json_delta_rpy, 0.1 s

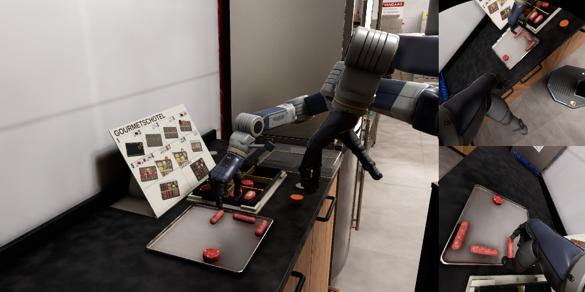R 495 -157 62, -1 0 -100, 76 65 -1, 29, tips 15 16 124, 15 78 125, 6 43 74, -10 40 66, -21 39 59. L 304 185 272, -30 22 -93, -76 53 37, 96, tips 15 12 123, 21 -106 124, 4 -106 125, -13 -107 122, -28 -104 102. Base. Camera 567 792 549, -5 -95 -31, -100 6 -3

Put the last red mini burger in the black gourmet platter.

{"right": {"position": {"x": 8.1, "y": 21.6, "z": 0.3}, "rotation": {"roll": -0.1, "pitch": 0.1, "yaw": -1.9}}}
